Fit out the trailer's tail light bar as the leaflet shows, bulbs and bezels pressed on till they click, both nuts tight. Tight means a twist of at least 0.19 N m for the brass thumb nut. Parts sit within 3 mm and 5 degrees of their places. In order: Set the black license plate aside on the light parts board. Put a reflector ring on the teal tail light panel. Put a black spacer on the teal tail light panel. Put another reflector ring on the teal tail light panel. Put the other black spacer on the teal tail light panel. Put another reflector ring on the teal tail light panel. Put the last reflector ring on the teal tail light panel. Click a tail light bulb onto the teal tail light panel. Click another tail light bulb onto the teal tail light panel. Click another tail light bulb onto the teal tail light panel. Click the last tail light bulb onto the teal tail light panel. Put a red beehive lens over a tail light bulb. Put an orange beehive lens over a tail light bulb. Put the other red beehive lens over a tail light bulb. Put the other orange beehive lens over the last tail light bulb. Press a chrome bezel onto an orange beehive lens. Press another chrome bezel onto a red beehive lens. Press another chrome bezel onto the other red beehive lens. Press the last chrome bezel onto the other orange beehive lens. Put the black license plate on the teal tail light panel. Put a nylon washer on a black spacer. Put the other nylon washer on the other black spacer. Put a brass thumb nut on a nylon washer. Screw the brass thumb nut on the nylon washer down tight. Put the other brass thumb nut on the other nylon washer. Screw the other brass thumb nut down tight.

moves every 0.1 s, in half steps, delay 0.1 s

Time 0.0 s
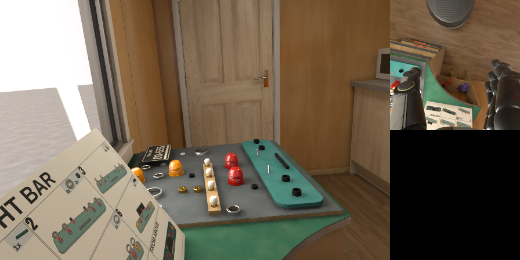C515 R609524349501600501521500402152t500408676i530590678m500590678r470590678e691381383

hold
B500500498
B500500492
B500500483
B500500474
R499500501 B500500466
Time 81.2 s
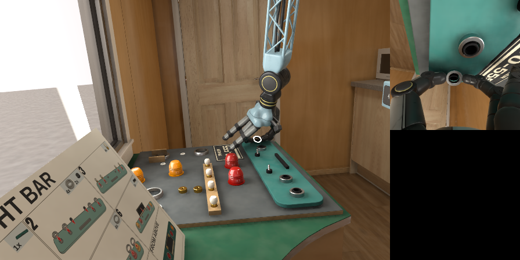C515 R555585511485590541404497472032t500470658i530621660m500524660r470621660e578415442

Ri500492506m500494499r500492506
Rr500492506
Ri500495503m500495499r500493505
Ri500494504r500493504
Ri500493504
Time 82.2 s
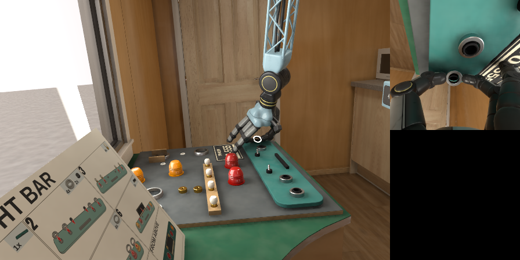C515 R555585511485590541404497472031t500470658i530604672m500524660r470602673e578415442

R501492504476498495500
R500490506475500494500
R500490503475500494500
R497492503472498494500
R500492506469498494500e549492586
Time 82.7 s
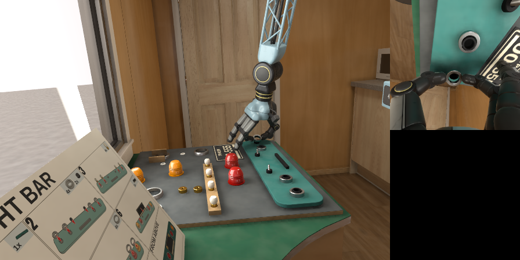C515 R556584511490597522404496472031t500470658i530600674m500524660r470601674e588410459

R500492506466500494500e544500580
R497492503463500494500e539506581
R497492506462498495500e534514581
R498496507463498494500e525520575
R499498504466500494500
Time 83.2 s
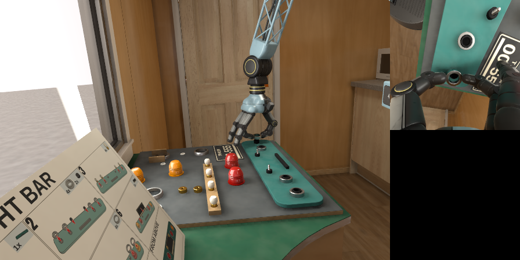C515 R556582511496600492404494473031t500470658i530600674m500524660r470601674e598410478

R499498501477500497500
hold
hold
hold
hold
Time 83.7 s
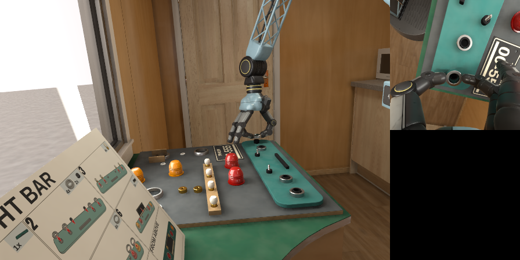C515 R556582511499598480404493473031t500470658i530600674m500524660r470601674e600413487

R497504500503500500500
R496508499504500501500
R497512497504500501500
R500512500
R500514500
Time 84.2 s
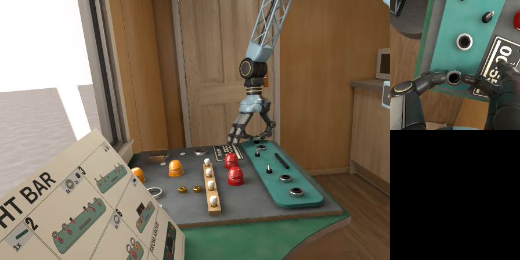C515 R555584511498598482404493473031t500470658i530600674m500524660r470601674e600414487

R500514500
R500514500
R500510500
hold
hold
